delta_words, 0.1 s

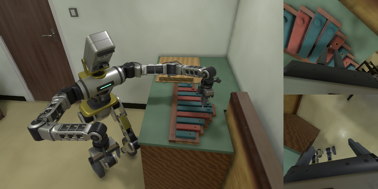R -212 753 502, 0 100 0, -80 0 -61, 110. L 332 750 894, -1 100 1, 17 1 -98, 20. Base. Camera 1652, -4 60 80, 100 7 0

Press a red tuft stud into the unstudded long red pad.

R right 0 L right 6 down 10 near 23 tipaway 0 close 20 B500500500
